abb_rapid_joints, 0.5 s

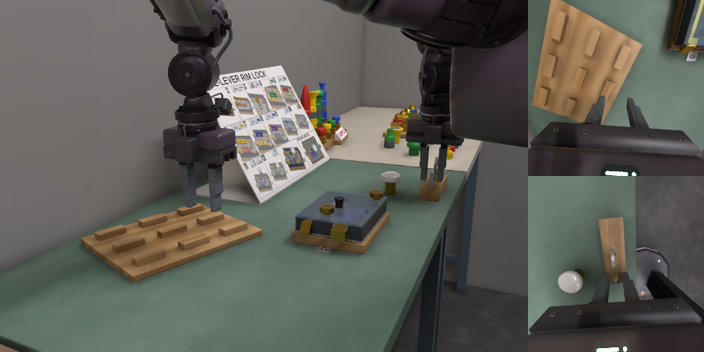R joints 109 57 -126 130 -68 -5 46, 348 -224 903, 1 0 -100, -92 -39 -1, 22. L joints 113 59 -124 109 -73 7 69, 446 296 943, 0 -1 -100, -93 -37 0, 39. Torso joints 748. Base. Camera -214 708 1208, 74 -61 -28, -64 -77 -2
T_ROB_R: MoveAbsJ [108.8,57.2,-125.7,129.9,-68.3,-5.0,46.0], vmax, fine, tool0;
T_ROB_R: g_MoveTo 22.3;
T_ROB_L: MoveAbsJ [113.3,59.0,-123.6,109.1,-73.4,7.0,69.5], vmax, fine, tool0;
T_ROB_L: g_MoveTo 39.0;
Set_torso [747.9];
Set_base [0.0,0.0,0.0];

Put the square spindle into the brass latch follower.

T_ROB_R: MoveAbsJ [108.7,57.1,-125.7,129.7,-68.2,-5.0,45.9], vmax, fine, tool0;
T_ROB_R: g_MoveTo 3.3;
Set_base [-0.1,0.0,0.0];
